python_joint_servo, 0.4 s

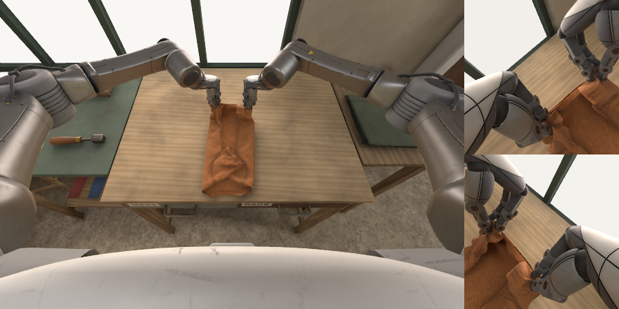R joints 61 40 -63 80 -121 53 -141, 690 -60 885, -10 12 -99, 95 31 -6, 0, tips 16 38 135, 24 52 135, 5 53 136, -12 52 132. L joints 64 41 -67 78 -118 50 -142, 695 64 882, -10 -11 -99, -94 32 6, 0, tips 17 -40 134, 25 -54 136, 6 -53 135, -11 -51 131. Torso joints 763. Base. Head 0 59. Camera 125 0 1446, 51 0 -86, 0 -100 0
right.servo_j([1.072, 0.698, -1.103, 1.390, -2.115, 0.926, -2.467])
right.gripper.move(0.000)
right.move_thumb(0.016, 0.038, 0.135)
right.move_index(0.024, 0.052, 0.135)
right.move_middle(0.005, 0.053, 0.136)
right.move_ring(-0.012, 0.052, 0.132)
left.servo_j([1.112, 0.710, -1.177, 1.360, -2.061, 0.868, -2.481])
left.gripper.move(0.000)
left.move_thumb(0.017, -0.040, 0.134)
left.move_index(0.025, -0.054, 0.136)
left.move_middle(0.006, -0.053, 0.135)
left.move_ring(-0.011, -0.051, 0.131)
torso.move(0.763)
base.move(0.000, 0.000, 0.000)
head.move(0.001, 1.028)

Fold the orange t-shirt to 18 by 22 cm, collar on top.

right.servo_j([1.088, 0.756, -1.102, 1.549, -2.114, 1.013, -2.372])
right.move_thumb(0.020, 0.070, 0.121)
right.move_index(0.020, 0.036, 0.127)
right.move_middle(0.006, 0.045, 0.131)
left.servo_j([1.126, 0.782, -1.174, 1.527, -2.065, 0.948, -2.380])
left.move_thumb(0.021, -0.071, 0.121)
left.move_index(0.020, -0.035, 0.127)
left.move_middle(0.005, -0.044, 0.130)
left.move_ring(-0.011, -0.052, 0.131)
